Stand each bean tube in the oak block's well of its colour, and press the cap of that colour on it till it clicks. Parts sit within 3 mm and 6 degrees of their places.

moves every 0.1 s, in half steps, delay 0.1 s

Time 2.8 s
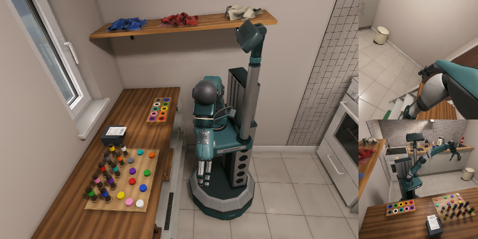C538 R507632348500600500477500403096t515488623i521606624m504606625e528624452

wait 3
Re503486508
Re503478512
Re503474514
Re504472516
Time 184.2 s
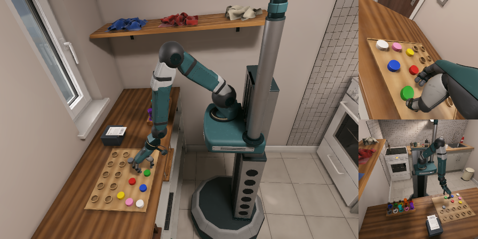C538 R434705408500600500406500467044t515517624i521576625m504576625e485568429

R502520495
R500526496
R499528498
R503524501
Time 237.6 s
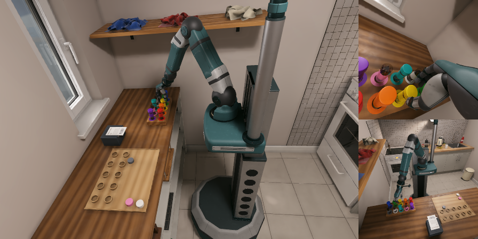C538 R451684543500600499435500576034t515522625i521572626m504571626e508561485

Rt500504500i500496499
Rt500499500i500497500m500499500
Rt501506498i500493499m500498499
R500502500t500501500i500499500m500499500
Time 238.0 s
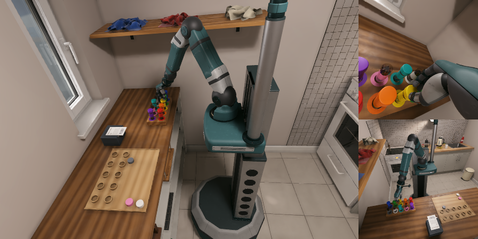C538 R451684543500600499435500576014t515531625i521561626m504561626e508561485

R500508500t500501500
R500514500
R500516500i500502500
R502522499m500501500
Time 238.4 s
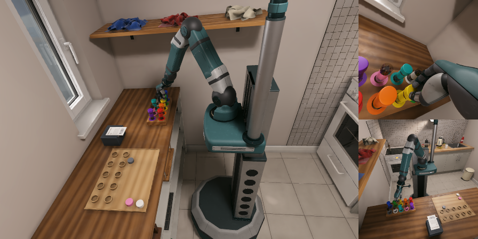C538 R451685543500600500435500576011t515533624i521558625m504560625e507561485

R502528499
R502528499i501503501
R503530497t500502500i501504501
R504532499t500505499i500501501m500501501
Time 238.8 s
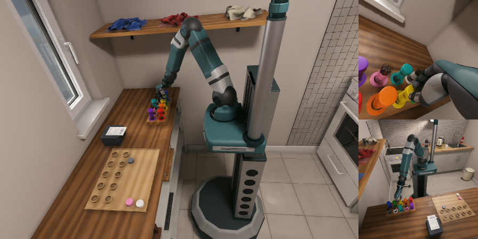C538 R451686543499600500435499576012t515531624i521558624m504559624e506562486

Rt501508498i500499500m500499500
hold
hold
R504514499t501506498i500501500m500501500
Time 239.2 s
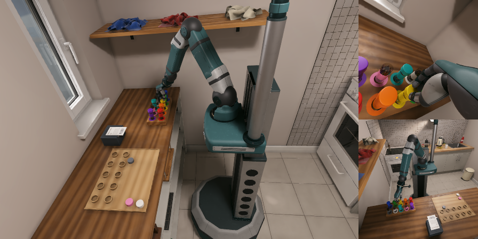C538 R451686543499600500435499576012t515531624i521558624m504559624e506562486

R503494497t500498500i500508501m500507501
R500472485499496498500t500488500i500515501m500513501
R496452467500494500500t500484501i500516501m500515501
R490460437500488500500i500510500
